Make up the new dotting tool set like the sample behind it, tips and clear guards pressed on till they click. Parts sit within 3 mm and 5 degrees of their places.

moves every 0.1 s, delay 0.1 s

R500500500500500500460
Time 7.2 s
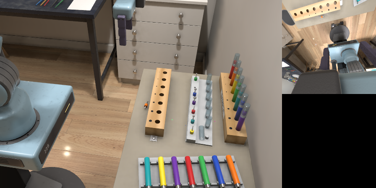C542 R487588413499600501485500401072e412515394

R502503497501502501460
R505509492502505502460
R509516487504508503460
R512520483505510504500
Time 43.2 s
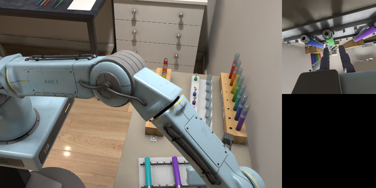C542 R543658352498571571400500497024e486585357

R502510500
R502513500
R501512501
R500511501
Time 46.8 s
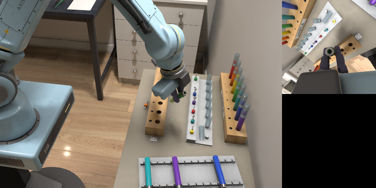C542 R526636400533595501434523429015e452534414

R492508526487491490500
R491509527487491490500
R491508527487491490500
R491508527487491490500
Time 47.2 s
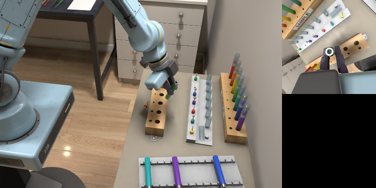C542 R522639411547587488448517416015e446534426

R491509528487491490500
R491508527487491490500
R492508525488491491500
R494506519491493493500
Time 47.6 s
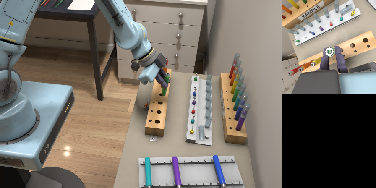C542 R518643423561576479462506408015e439539443

R496504513494496495500
R497502507497498498500
hold
hold
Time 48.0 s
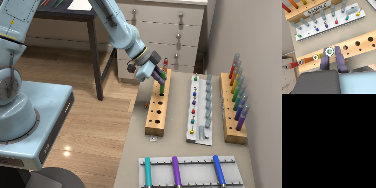C542 R517644428567571477467500406015e434544453

R500504499499500500500
R500507500
R500507500
R500507499
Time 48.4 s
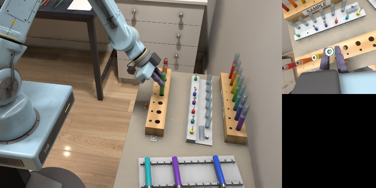C542 R517646428567570476467499406015e435546454

R500509500
R500512500
R500513500
R499514500
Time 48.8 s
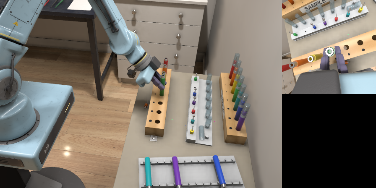C542 R517650428567570476467499406015e438548454

R499511500
R500508500
hold
hold
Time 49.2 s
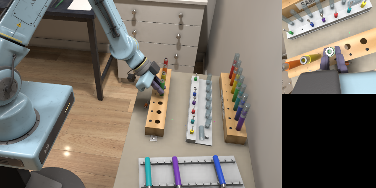C542 R517655427567570476467499406015e441550455

hold
R500500501500500500510
R501500502500500500509
R501500502
hold
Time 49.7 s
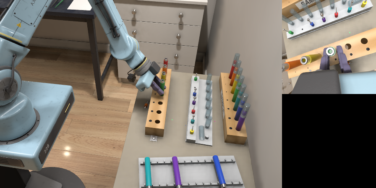C542 R517655428567570476467499406023e441551455

hold
hold
hold
R493493502
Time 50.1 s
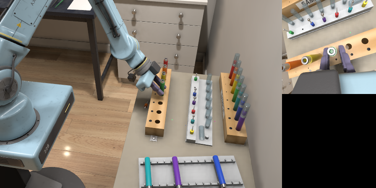C542 R517655428567570476467499406024e441551455

R486485505
R478477506
R476474504502501501500
R478477494506505504500
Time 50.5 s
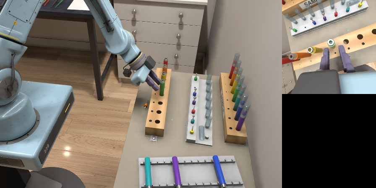C542 R510647430567571477467500406024e429544455

R483483483510508508500
R491491475512509509500
R497497472513509510500
R500500472512509510500
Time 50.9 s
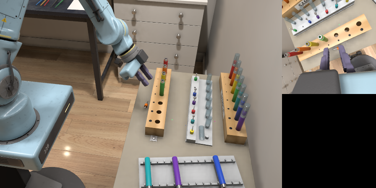C542 R504641422556581481456510411024e431533439

R501501472512508509500
R500501473512508509500
R501500472513509509500
R500500473513509510500
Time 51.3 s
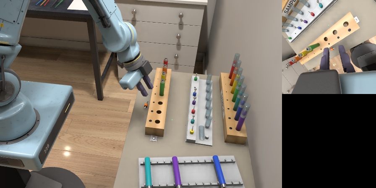C542 R503642412544589490444518419024e437528423

R500501471513509510500e513498464
R500503471513509510500e513500468
R501504471513509510500
R500505471513509510500
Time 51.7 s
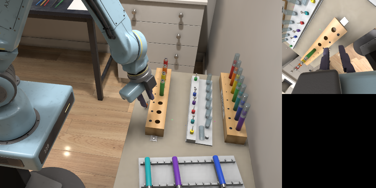C542 R503642400530595503431524432024e443527406

R500505472513509510500
R500506472513509510500
R500508472513509510500
R500509472513509510500
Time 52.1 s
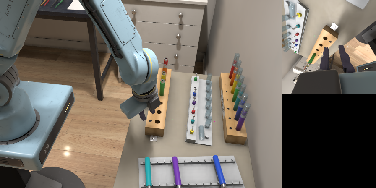C542 R503645388517597519419525447024e450530395

R500510472513509510500
R500510472513509510500
R501511472513509510500
R501512472513509509500
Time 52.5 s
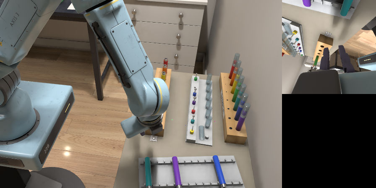C542 R503648376507593537409521464024e459536383

R501512472513509509500
R500511472513509510500
R501511473513509510500
R501510473513509509500
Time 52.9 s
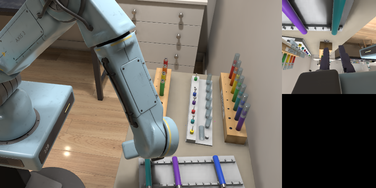C542 R504653363501584554403513481024e466547369

R501510474512509509500
R501508479510507508500
R501506486507505505500
R500503492504503502500
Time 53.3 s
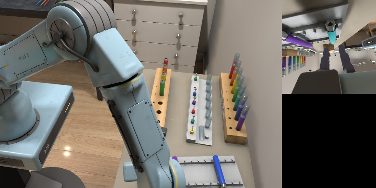C542 R504657353498573568400502494024e471558356

hold
hold
hold
R499505500
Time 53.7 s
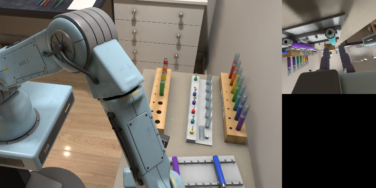C542 R504658350498571571400500497024e471560353

R499511500
R499514500
R499513500500501500500
R499511500
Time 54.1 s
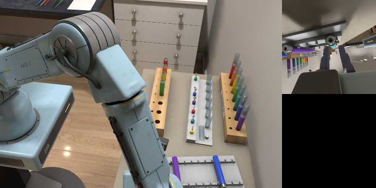C542 R504663350498571571400500497024e473563351

R499508500
R499504500
R498502500
hold
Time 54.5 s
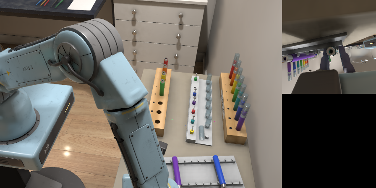C542 R504666351499571571400500498024e473564351

hold
R500499500500500500476
hold
hold
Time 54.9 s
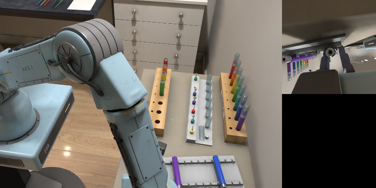C542 R503666351499571571400500498020e473564351

hold
hold
hold
R500490500
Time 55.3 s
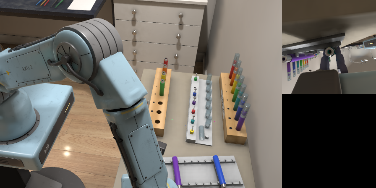C542 R503666351499571571400500498014e473564351

R500480501499500499500
R501476508495497496500
R502477516491493494500
R503479521488491492500
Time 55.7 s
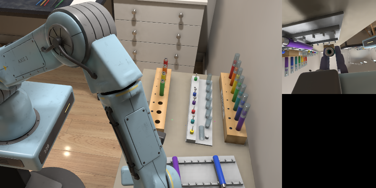C542 R504658353499574567400504495014e470558354

R503481522487491491500
R503482522487491491500
R504481523487491490500
R504482523487491490500
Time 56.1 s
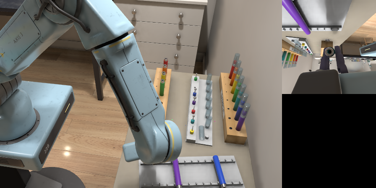C542 R505649362502586552403515479014e465545368

R504482522487490490500
R503482522487490490500
R503483522486491490500
R504485523486491490500
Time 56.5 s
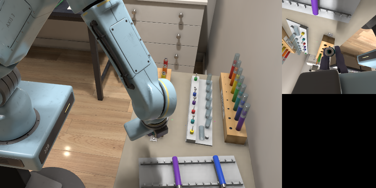C542 R507640373511594532412524459014e453533384

R505488523487491491500
R505491523487491491500
R504494524487491490500
R504497523487491490500
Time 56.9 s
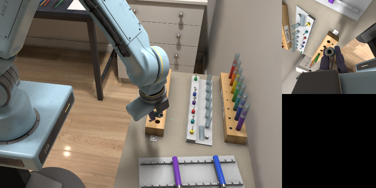C542 R508637382520597516421525444014e448528392

R505498523487491490500
R505501523487491490500
R504503524487490490500
R504505524487490490500
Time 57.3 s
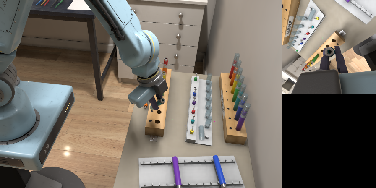C542 R510637392533594501434524429014e443526401

R504507523487491490500
R504508524487491490500
R504508524487491490500
R504509524487491490500
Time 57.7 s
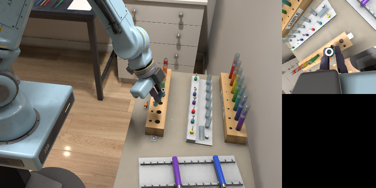C542 R512639402547587488448517416014e442528414

R505508524487491490500
R504508523487491491500
R503508523488492491500
R503506518490494493500
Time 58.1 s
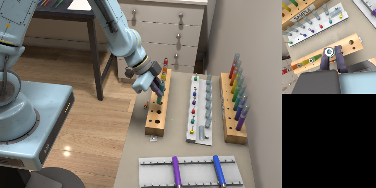C542 R514643412561577479462506408014e441534432

R502504512493495495500
R501502506497497497500
hold
hold
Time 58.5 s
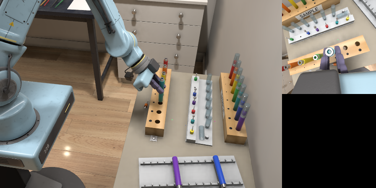C542 R515644417567570477467500405014e440539442

hold
R500503499
R499507499
R499508500
R500507501
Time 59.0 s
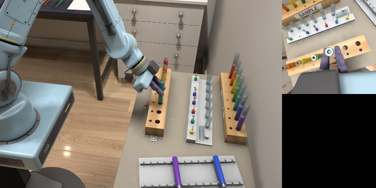C542 R515646417567571477467500406014e441540442

R500509500
R500512499
R500513500
R500513500
